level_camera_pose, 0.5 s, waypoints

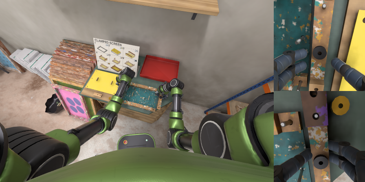R 213 834 392, 3 100 0, 96 -3 -27, 22, tips 0 -19 144, 12 20 146, -12 20 146. L -123 817 474, 2 100 -1, -96 2 27, 40, tips 0 28 145, 12 -29 146, -12 -29 146. Base. Head -5 62. Camera 859, 0 88 47, 100 0 0
R553709348503600500596497473022t500500500i500500500m500500500 L469704369502600499404502527040t500500500i500500500m500500500 B500500500 E500500

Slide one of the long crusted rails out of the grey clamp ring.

R553709348503600500596497473007t500520492i500481493m500481493 L483695370502600499427502568052t500507501i500496500m500496500
